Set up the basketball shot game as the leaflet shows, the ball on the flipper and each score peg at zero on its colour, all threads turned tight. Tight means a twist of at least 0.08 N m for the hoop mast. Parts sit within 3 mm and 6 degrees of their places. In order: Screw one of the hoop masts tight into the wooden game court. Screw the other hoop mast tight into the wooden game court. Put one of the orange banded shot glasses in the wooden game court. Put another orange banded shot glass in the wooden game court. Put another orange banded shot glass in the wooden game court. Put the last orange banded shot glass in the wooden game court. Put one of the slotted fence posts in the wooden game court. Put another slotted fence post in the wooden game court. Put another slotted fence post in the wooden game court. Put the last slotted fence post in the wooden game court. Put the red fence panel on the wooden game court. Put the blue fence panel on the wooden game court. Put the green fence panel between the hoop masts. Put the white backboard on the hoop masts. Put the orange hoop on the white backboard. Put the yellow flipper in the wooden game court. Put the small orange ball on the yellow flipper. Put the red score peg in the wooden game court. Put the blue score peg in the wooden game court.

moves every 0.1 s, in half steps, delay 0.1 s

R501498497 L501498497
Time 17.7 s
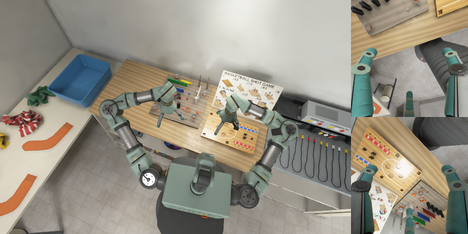C561 R576749378500600500402500520142t500418647i571541647m429541647e636707346 L493737385500600500598500480142t500582647i571459647m429459647e427692367

B501501504
B503505515
B506510531
B509515547
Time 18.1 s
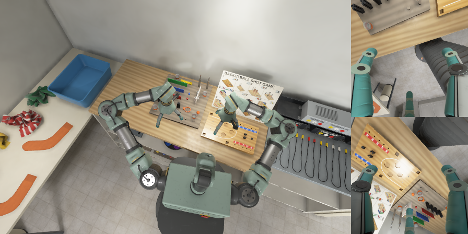C561 R571749380499600500401499516142t500418647i571541647m429541647e632707351 L489737384500600500599500484142t500582647i571459647m429459647e422692365

B511520560
B512523569
B513525575
B514526578
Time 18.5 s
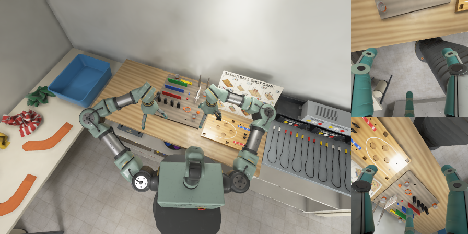C561 R543750394500600499400500498142t500418647i571541647m429541647e608707375 L461737383500600500600500502142t500582647i571459647m429459647e400692350

B513526577
B512524571
B511520562
B509516551
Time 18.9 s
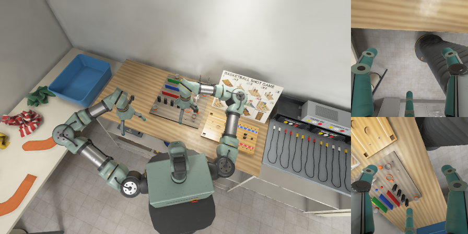C561 R514749400500600500402500480142t500418647i571541647m429541647e585707392 L435737375500600500598500520142t500582647i571459647m429459647e383692335

B507511536
B504506520
B503503510
B504503515
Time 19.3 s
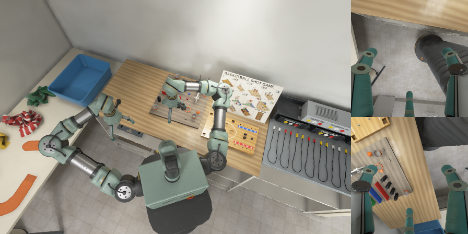C561 R499749402500600500404500472142t500418647i571541647m429541647e568707402 L423737369500600500596500528142t500582647i571459647m429459647e373692323

B509506530
B515509546
B519512559
B522514569
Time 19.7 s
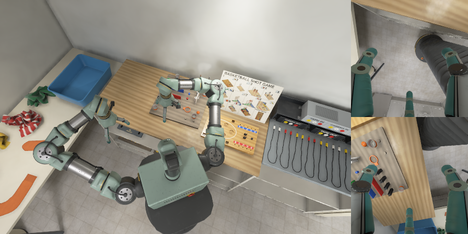C561 R487749404499600500407499463142t500418647i571541647m429541647e556707409 L414737365500600500593500537142t500582647i571459647m429459647e368692316

B523516576
B524517578
B523516577
B522515572
